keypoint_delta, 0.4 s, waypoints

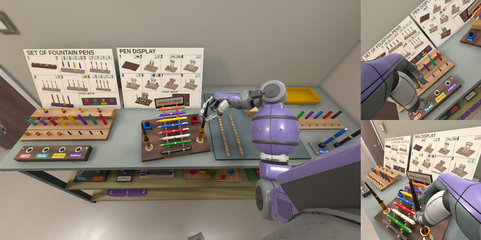R 96 409 358, -62 71 -33, -47 0 88, 6, tips 16 37 124, 24 58 125, 6 57 125, -10 42 56. L -501 323 206, 0 100 0, -16 0 -99, 28, tips 15 -25 124, 24 -68 125, 6 -68 125, -10 -40 66. Base. Head -21 50. Camera 590, 0 77 64, 100 0 0

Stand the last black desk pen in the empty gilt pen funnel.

R495502499500499502504499492t501509497i499496498m500495498r500499501 L500499500500501500500500500t500500500i500500499m500500500r500500500 E500500
